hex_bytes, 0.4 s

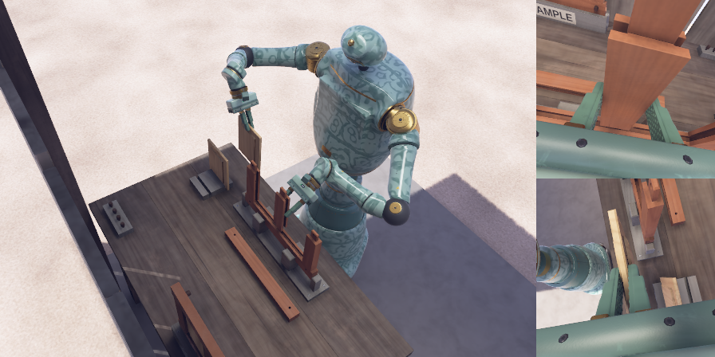R -21 1211 1325, 29 85 -43, -83 0 -56, 9. L 109 1327 1025, -71 51 -49, -56 0 83, 50. Base. Camera 2388, 3 75 66, 100 -4 0

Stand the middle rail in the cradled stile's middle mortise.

8017FC803800800800FFF6BE8038DC8067C6801A40800800800
